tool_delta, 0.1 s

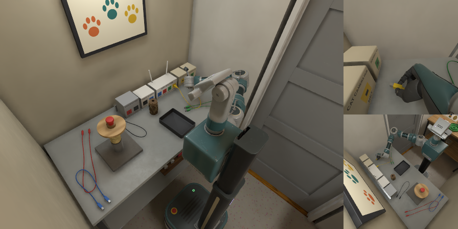R 179 927 1189, -24 82 52, 92 2 39, 0, tips 15 37 124, 16 59 125, 7 43 65, -9 41 57, -21 41 52. Base. Camera 961, 2 73 69, 100 -2 0

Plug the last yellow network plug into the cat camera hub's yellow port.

R519501474513496505500t502519493i503481493m500501499r499501499l500501499 B500500500
